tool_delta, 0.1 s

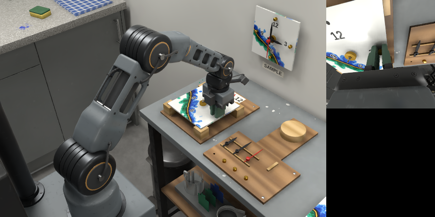R 132 837 998, 1 100 1, 61 0 -79, 11. Camera 1747, -4 63 78, 100 6 0

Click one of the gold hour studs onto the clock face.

R499501503500500500490
